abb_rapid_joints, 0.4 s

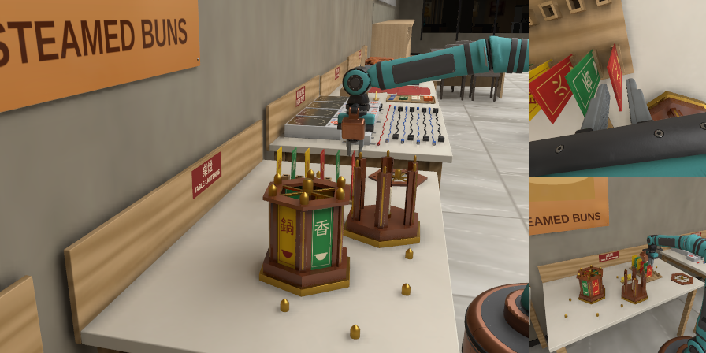R joints 2 3 100 0 76 -96, 683 -19 164, 0 0 -100, -100 -7 0, 23. Camera 417 1602 580, 32 -90 -29, -94 -33 0
MoveAbsJ [1.7,2.9,100.3,0.1,76.5,-95.9], vmax, fine, tool0;
g_MoveTo 23.0;

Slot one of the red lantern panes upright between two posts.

MoveAbsJ [1.7,3.3,102.5,0.1,73.9,-95.6], vmax, fine, tool0;
